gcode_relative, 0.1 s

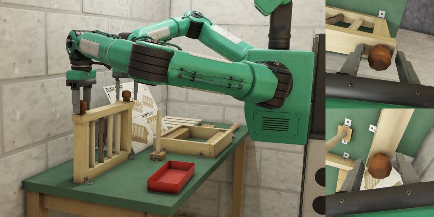R 608 -43 243, 0 0 -100, 93 37 0, 56. L 649 284 244, 0 -1 -100, 9 100 -1, 56. Camera 69 1591 475, 23 -96 -16, -97 -24 3

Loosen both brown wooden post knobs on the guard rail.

T1 G91 G1 X-0.1 Y0.0 Z0.4 A-0.1 B-0.1 C-6.5 S15.6
T2 G91 G1 X-0.8 Y0.2 Z0.3 A0.0 B0.1 C-7.0 S15.9
